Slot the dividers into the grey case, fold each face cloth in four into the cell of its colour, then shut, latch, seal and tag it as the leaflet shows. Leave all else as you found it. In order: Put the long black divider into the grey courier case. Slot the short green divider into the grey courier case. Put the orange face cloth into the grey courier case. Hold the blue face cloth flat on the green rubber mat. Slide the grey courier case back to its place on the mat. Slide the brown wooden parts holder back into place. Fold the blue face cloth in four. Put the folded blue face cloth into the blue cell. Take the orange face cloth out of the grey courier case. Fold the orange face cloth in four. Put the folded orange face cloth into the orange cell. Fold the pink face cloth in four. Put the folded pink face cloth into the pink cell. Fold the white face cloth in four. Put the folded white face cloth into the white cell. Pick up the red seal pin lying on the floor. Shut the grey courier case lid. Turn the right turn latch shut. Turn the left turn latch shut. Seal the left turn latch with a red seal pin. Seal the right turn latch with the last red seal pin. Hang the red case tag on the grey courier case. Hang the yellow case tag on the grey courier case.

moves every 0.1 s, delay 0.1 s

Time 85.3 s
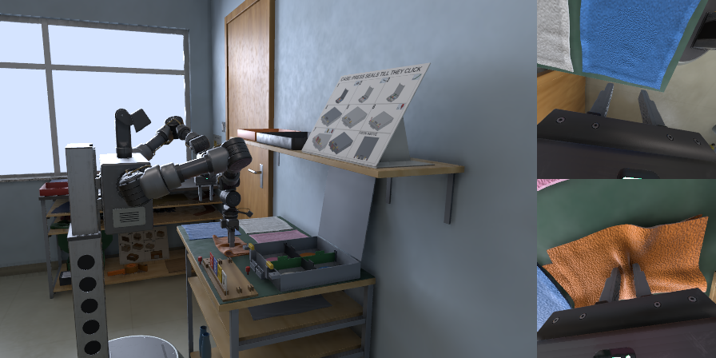C510 R459647664500600501534501406023e470539616 L419614744500600500407500464044e373522780

hold
R500503499500500500497
hold
R500503499500500501497
hold
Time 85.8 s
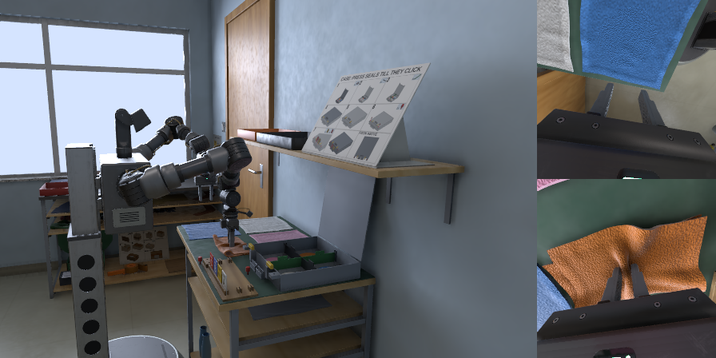C510 R459647664501600501534500406016e470539616 L419614744500600500407500464044e373522780

R500504500500500500497
hold
R500503500
hold
hold
hold
